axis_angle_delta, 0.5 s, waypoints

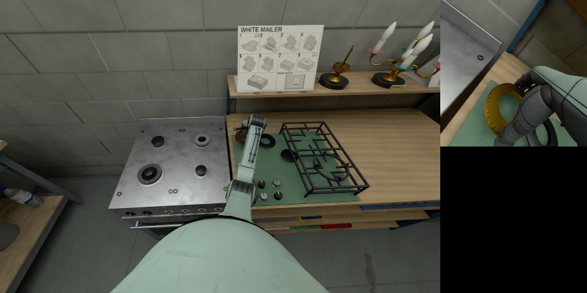R 787 -170 921, 1 0 -100, 100 -5 1, 115, tips 19 -14 147, 27 127 148, 5 125 149, -16 121 146. Base. Head -1 50. Camera 108 -2 1641, 64 -1 -77, -2 -100 0

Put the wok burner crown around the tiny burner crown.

position: -7.0 16.2 3.1; rotation: -0.03 -0.03 -1.00 7.9; gripper: 10.5; thumb: 0.1 2.8 0.5; index: -0.1 -1.8 0.4; middle: 0.0 -0.9 0.1; ring: 0.0 0.0 0.0
base: 0.0 0.0 0.0
